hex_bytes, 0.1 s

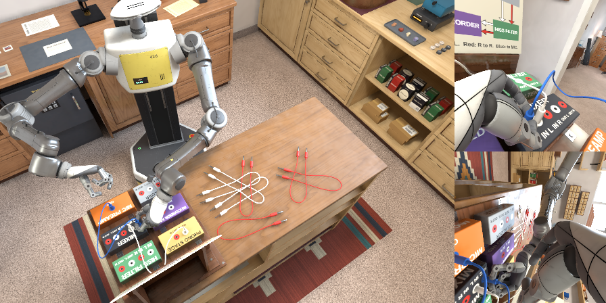R -447 1098 542, 58 54 -61, 72 0 69, 12, tips 17 31 122, 18 71 124, 7 47 80, -11 43 71. L -343 1217 464, -77 63 -14, -14 5 99, 0, tips 18 -40 121, 19 -62 122, 7 -48 68, -11 -46 60. Base. Camera 1288, 1 83 55, 100 -2 0

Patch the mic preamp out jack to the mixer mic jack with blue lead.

8017FB805800800800E328008008008008008008008008008008008007F17FA813800800800FFF7F980880F8008008008008008008008008007FF7FD7FC
